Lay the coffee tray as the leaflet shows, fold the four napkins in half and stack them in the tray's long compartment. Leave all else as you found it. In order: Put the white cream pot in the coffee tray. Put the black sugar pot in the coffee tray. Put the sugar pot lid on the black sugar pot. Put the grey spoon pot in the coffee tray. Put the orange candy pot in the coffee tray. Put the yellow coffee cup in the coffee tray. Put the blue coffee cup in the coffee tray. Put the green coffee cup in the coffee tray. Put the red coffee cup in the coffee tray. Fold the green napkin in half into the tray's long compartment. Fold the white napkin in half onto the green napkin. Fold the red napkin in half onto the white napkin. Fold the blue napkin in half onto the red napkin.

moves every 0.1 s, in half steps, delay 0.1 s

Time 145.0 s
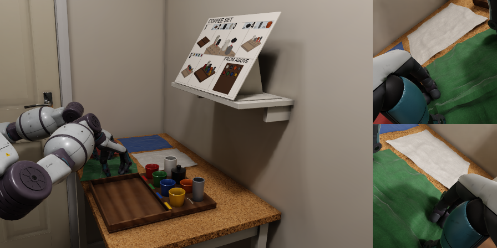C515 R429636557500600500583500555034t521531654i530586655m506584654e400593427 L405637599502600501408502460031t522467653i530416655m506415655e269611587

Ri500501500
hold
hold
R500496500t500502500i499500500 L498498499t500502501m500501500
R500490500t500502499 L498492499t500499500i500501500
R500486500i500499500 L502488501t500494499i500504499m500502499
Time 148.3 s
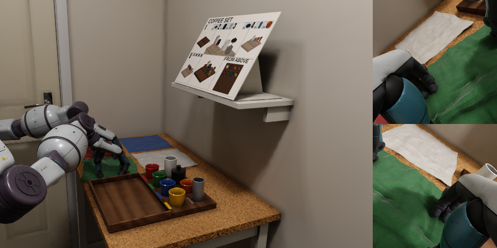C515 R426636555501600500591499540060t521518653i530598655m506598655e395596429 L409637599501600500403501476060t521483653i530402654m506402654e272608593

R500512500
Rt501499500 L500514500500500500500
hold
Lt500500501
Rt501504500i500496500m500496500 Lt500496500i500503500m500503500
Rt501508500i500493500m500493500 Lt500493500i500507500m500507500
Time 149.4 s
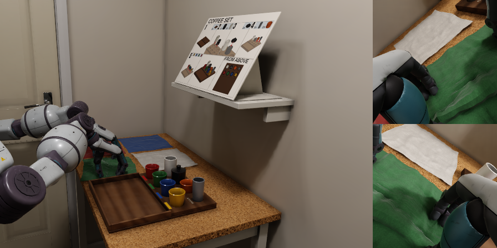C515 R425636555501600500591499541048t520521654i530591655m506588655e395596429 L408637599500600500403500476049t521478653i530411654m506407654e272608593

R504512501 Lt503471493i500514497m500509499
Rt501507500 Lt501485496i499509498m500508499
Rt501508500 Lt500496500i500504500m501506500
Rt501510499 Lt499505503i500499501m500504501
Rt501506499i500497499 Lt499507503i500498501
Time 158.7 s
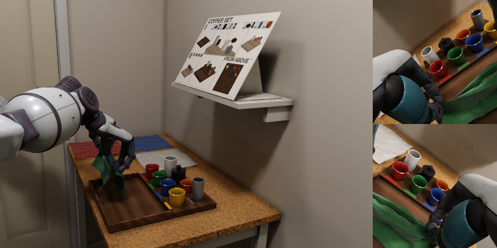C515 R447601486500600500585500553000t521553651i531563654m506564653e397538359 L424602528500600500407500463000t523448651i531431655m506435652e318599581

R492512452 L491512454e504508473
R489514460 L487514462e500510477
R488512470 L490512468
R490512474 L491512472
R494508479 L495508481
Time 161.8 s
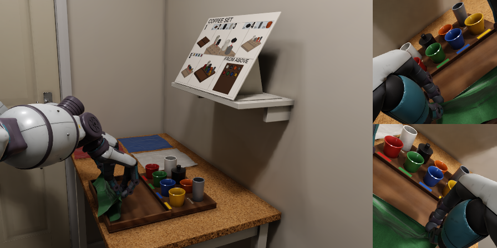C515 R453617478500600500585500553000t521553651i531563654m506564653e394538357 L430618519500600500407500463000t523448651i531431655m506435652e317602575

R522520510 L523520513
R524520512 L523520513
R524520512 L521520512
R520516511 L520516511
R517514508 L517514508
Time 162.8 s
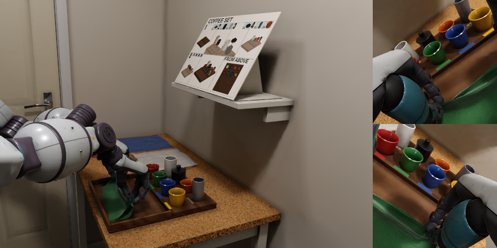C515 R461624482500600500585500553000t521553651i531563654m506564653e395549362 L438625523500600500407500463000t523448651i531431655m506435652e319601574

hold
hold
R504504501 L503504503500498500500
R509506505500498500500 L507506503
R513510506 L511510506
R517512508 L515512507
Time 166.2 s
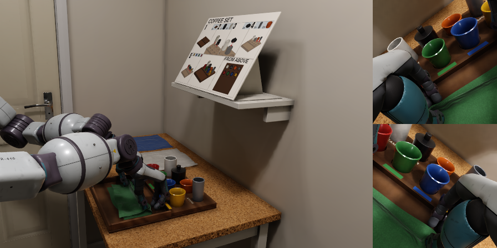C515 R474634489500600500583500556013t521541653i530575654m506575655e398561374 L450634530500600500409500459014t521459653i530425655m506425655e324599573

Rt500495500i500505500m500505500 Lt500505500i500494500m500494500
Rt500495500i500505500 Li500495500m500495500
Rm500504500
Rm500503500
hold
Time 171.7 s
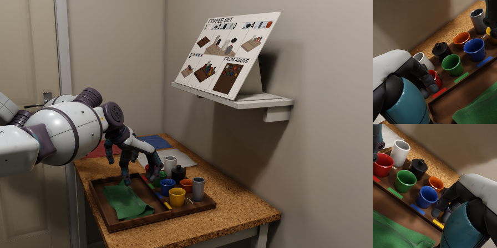C515 R465610490501600500585500553059t521518653i530598654m506598654e400550368 L442610531500600500407500462060t521482654i530402655m506401655e325596579

hold
hold
R498504499t500504500i500498500m500498500 L500506497t500496500i500502500m500502500
R497510495t500507500i500495500m500495500 L498512493t500492500i500505500m500506500
R495518491 L494520488
R493522487t500504500i500495500m500495500 L494524485i500505500m500506500
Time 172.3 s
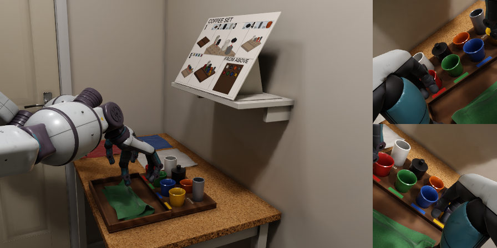C515 R465611489500600500584500553052t521522653i530595654m506595654e399550367 L442612531500600500407500462052t521477654i530405655m506405655e324597578

R491530485i500498500m500499500 L492530481i500502500m500501500
R490534484t501511498i500493499m500497499 L492536478t501491498i500506499m500503499
R487538482501502498500t500501500i500499500m500498500 L492540475t500500499i500502500m500501500e488512490
R488538480t500504500i500496500m500497500 L492542475t500502500e488512490
R488538480t500496501i500502501m500500501 L492538475e488512490
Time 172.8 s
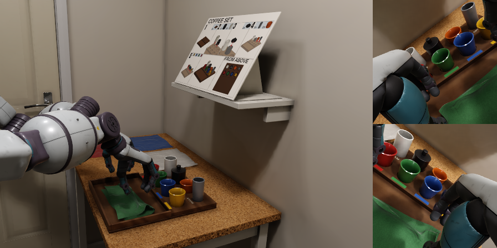C515 R463618485501600500585499553039t522530652i530588654m506591654e397549365 L440619526500600500407500463039t522470652i530411654m506409654e322599575

R491536482 L492538478
R493532489i500502500 L496532486
R497528495t500498500 L498530493
R498530499 L500530497
R500528500 L498528499
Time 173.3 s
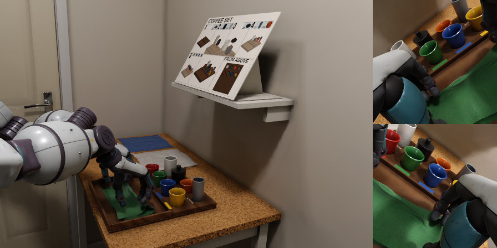C515 R460627482501600501585499553043t522526653i530590655m506590655e394551363 L439628522500600500407500462045t521474653i530410655m506409655e319602573

R500526500 L498524499
R500520500 L500520500
R500514500 L500516500
R500512500 L500512500
R498510499 L500510500
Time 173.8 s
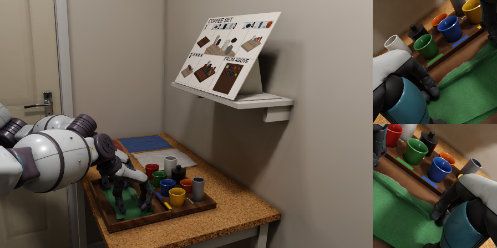C515 R461632482501600501585499553044t521526653i530590655m506590655e393554364 L438634521500600500407500463045t521474653i530410655m506409655e317603572

R498510499 L502508501
R500510500 L502510501
R500510500 L499512502
L499512502
hold
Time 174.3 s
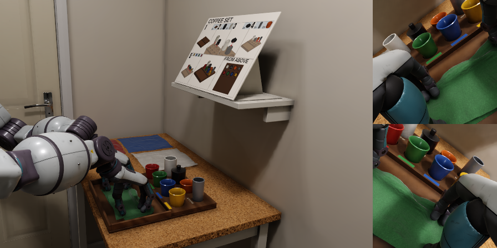C515 R460634482501600500585499553044t521526653i530590655m506590655e393554364 L438635521500600500407500463044t521474653i530410655m506409655e317603572

hold
Rt500501500i500499500m500497499 Lt500499500i500502500m500502500
Rt500504500i500495500m500494499 Lt500495500i500505500m500505500
Rm500495500
Ri500495500m500496500 Li500505500m500505500
Rt500504500i500497500 Lt500495500
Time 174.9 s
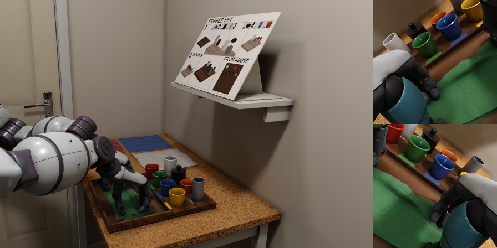C515 R460634482501600500585499553037t521528653i530586655m506585654e393554364 L438635521500600500407500463038t521473653i530414655m506414655e317604572

Rm500498500
Rt500504500 Lt501499500
Rt501504500i500497500 Lt501489498i500507499m500504499
Rt502515497i500490498m500495499 L502512501501500498500t502480495i500513497m500507498
Rt502524494i499484496m500492498 Lt502477494i500514496m500508497
Rt502518496i500488497 Lt502487497i500509498m500505499
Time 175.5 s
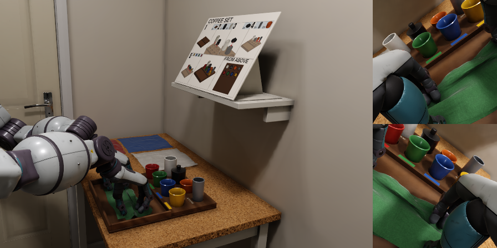C515 R460634482501600500585499553022t522537652i530578654m506581654e393555364 L438635521500600500407500462016t522459651i530424653m506421653e317604572

R502504501t500505499i500496499 Lt500500501i500501501
Rt499495502i500501501m500499501 Lt499506503i500498502m500500502
Rt499493502i500502501 Lt499507503
Rt499493502i500502501 Li500497501m500500501
Ri500502501m500500501 Lt499505502i500498501m500501501
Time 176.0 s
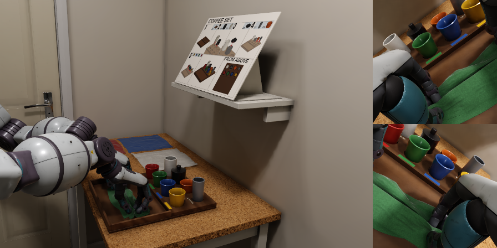C515 R460634482501600501585499553009t522544651i530572653m506575653e393555364 L439635521501600500407501463009t522455651i530428653m506424653e317604572

Ri500501501 Lt500503501i500499501
Rt501506499i500495499m500497500 Lt500495499i500505499m500504499
Rt502517495i500488496m500494498 Lt502484494i500512496m500507497
Rt503522492i500485494m500492497 Lt502478492i499515494m500509497
Rt502518493i499487495m500493497 Li499512495
Ri499487495
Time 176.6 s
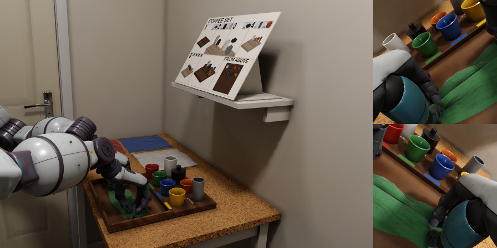C515 R460635482501600501585499553000t523550650i530569652m506570652e393555364 L439635521501600500407501463000t522451650i529432652m506431652e317604572

Rt502517494i499486495 Lt502482493i500513495m501506498
Rm501495499 Li500514495
Rt502518493i500485494m501494498 Lt502481493
Rt502519493i500484494m501493498 Li500515495m500507498
hold
Lt502480492i499515494m500507497
Rt502520492i499483493m500493497 Lt502479492i499516494m501507497
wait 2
Lt502478491i499516493m500508496
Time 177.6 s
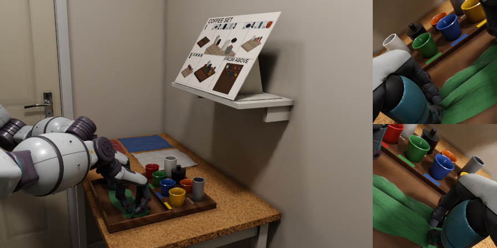C515 R460634482501600501585499553000t522550650i530569654m506568653e393555364 L439635521501600500407501463000t523451651i531432654m506432653e317604572

R500502500 L499506502m500508497
R503496500 L500500503
R503488500 L502494501
R504480501 L503486503t502477491i499517493e508492506
R502478501 L502478501m500508496e509490508
R502478501t502521492 L503476503
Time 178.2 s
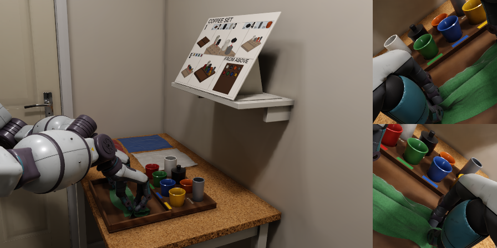C515 R461632482501600501585499553000t522550650i530569654m506568652e393554364 L439633522501600500407501462000t523451651i531432654m506433654e317603572

R502476501 L502476501
R506474502m501493498 L503474503t502477491
R507470503i499482493 L503470503
R506466505 L505466504
R506460505t503522491m500492497 L506462505t502476490i497518492
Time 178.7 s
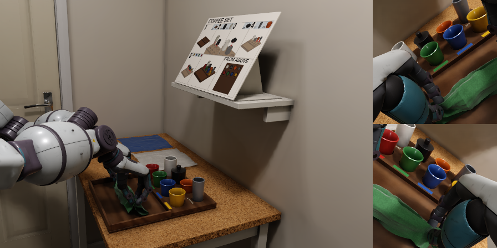C515 R462624483501600501585499553000t522550651i531568654m506567653e395550363 L440625522501600500407501463000t523451652i532432654m505433653e320601573

R506460505i498482493 L508460506m501508496
R507464503 L506464505
R506470502 L505470504e515488507
R504476501t503524490i499481492m501492496 L503476503e512488507
R504482501 L503482503
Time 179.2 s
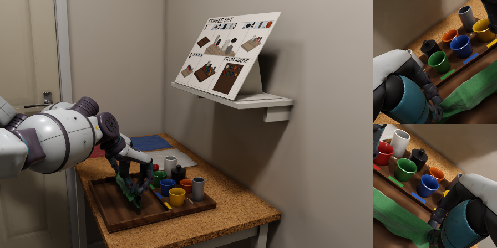C515 R463615484501600501585499553000t521549651i529568654m506566653e397547363 L441617524501600500407501463000t522450651i529432654m505433653e324598574

R504488501 L503488503
hold
R500500500m500493497
hold
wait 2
R506502502 L503502505
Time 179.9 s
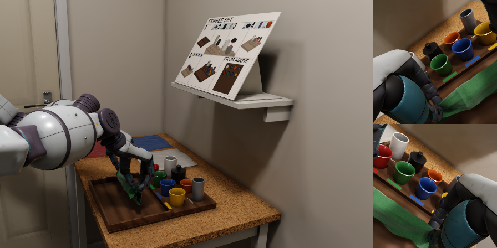C515 R464614484501600501585499553000t521549651i528568654m505566653e397546363 L442615524501600500407501463000t522450651i529432654m505433653e325597574

R512504504 L509504508
R518504509 L517504511
R522506510e510510513 L521504512
R528506513 L526506516
R533508514 L529508518
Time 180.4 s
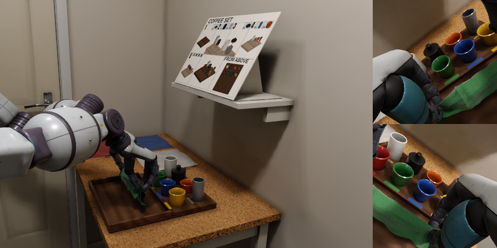C515 R467615486501600501585499553000t521549651i528568654m505566653e398549366 L445616526500600500407501463000t522450651i529432654m505433653e326597574

R533506516 L532506521
R533508514 L532506521
R528512513 L527512517
R522518508 L521518512
R510524503 L509524508
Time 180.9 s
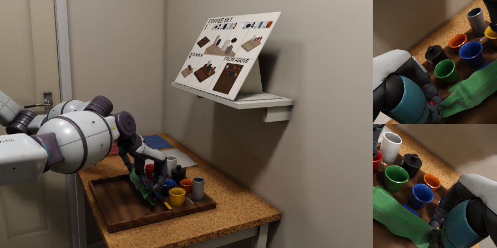C515 R475617490501600501585499553000t521549651i528568654m505566653e401554371 L452618530500600500407500463000t522450651i529432654m505433653e329595574

R500526497 L499524502
R489524491 L488524496e486508504
R483520489 L482522493e483508505
R480518486 L479518491
R479516485 L478516490
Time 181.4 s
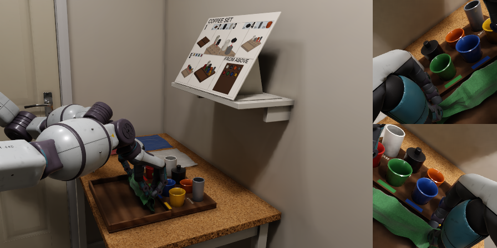C515 R473622489501600501585499553000t521549651i528568654m505566653e400556372 L451624529501600500407501463000t522450651i529432654m505433653e328596574

R479516485 L476516488
R479516485 L475516490
R477516487 L476516491
R477516487 L478514492
R480514486 L479514491
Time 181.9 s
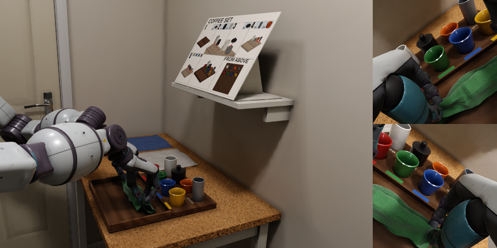C515 R468626486501600501585499553000t521549651i528568654m505566653e397555368 L446627526501600500407501462000t522450651i529432654m505433653e323599573

R482514488 L479514491
R486510489 L483512492
R489508491 L488508496
R492504494 L494504498
hold
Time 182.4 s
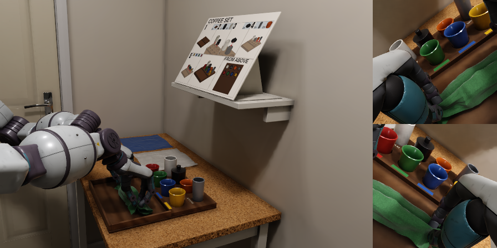C515 R464629484501600501585499553000t521549651i528568654m505566653e395554366 L442630524501600500407501463000t522450651i529432654m505433653e320601573

hold
L499500502
hold
R501504498 L499502502
R503508500 L500506503
R503510500 L503510503
R503510500 L503512503
R503512500 L503512503
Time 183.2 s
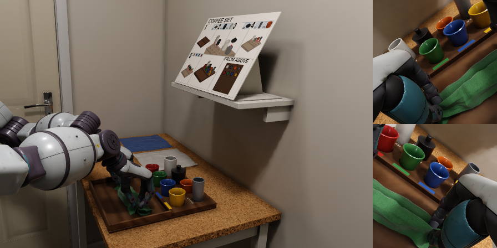C515 R464630484501600501585499553000t521549651i528568654m505566653e395555366 L442631524501600500407501463000t522450651i529432654m505433653e319602573

R503514500 L502512501
R503512500 L503512503e501498506
R504512498 L503512503
R503514500 L503512503
R503512500 L502512501
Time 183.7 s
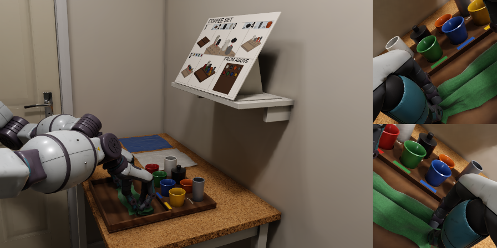C515 R465633485501600501585499553000t521549651i528568654m505566653e394557367 L443634525501600500407501463000t522450651i529432654m505433653e319602573

R503508500m501493497 L502510501
hold
hold
hold
R501500498 L499502502
R498494499 L497496500
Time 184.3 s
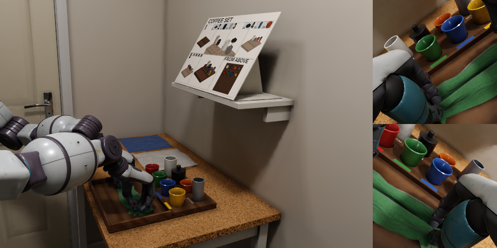C515 R465634485501600501585499553000t521549651i528568654m506566653e394558367 L443635525501600500407501463000t522450651i529432654m505433653e319602573

R497486497 L496488499
R494482495 L493482497
R491480492 L489480494
R486484492 L485484493
R485484490 L483486492
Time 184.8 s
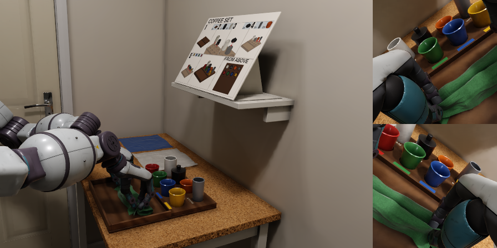C515 R463630484501600501585499553000t521549651i528568654m506566653e394554365 L441631524501600500407501462000t522450651i529432654m505433653e319602573

R482486491 L483488492
R483488489 L483488492
R483488492 L483488492
R485486490 L483488492
R483488492 L485488493
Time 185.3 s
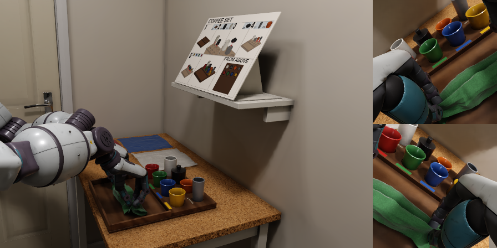C515 R459626482501600501585499553000t521549651i528568654m506566653e394550362 L437628522501600500407501462000t522450651i529432654m505433653e317603573

R486490492 L487490494
R492494494 L490492497
R495496496
hold
hold
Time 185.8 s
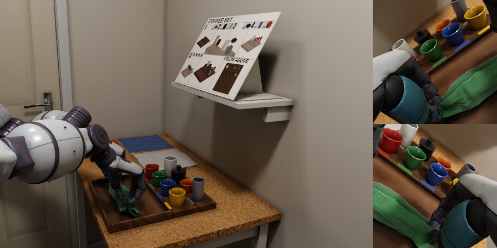C515 R457625480501600501585499553000t521549651i528568654m506566653e393547360 L435626521501600500407501462000t522450651i529432654m505433653e316603573

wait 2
R497500497 L494500498
R491500495 L488500496e496500505
R485500490 L483500492e493502505
R482500491 L483500492
R483500489 L482500491
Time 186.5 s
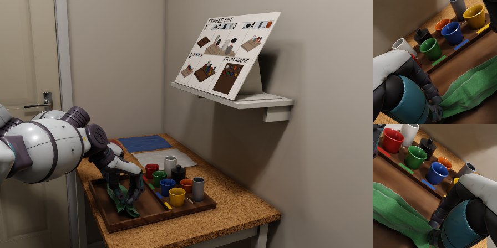C515 R454625479501600500585499553000t521549651i528568654m506566653e392545359 L432626520501600500407501462000t522450651i529432654m505433653e315604573

R486502492 L485502493
R495508496 L494508498
R506514502 L506514505
R515514507 L515514510
R520510511 L520510511
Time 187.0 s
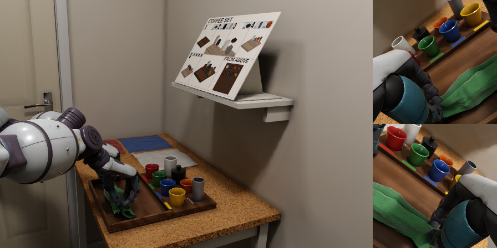C515 R453626479501600500585499553000t521549651i528568654m506565653e392546358 L431628519501600500407501463000t522450651i529432654m505433653e314605573

R521508509 L520508511
R519508508 L518508509
R518508509 L518508509
R518508509 L520506511
R519510508e508510512 L520508511
